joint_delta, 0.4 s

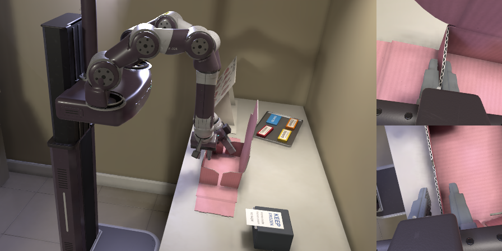R joints -14 51 25 102 -74 -25 -1, 394 -16 884, 5 43 -90, 100 -4 4, 30. L joints -10 59 35 90 8 -44 1, 504 137 837, 63 0 -77, 0 -100 0, 7. Torso joints 827. Base. Camera 443 -1275 1667, -9 88 -46, 99 14 8

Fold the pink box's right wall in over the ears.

R562444504561552475564491 L500514503491499493503499 T499 B500500500
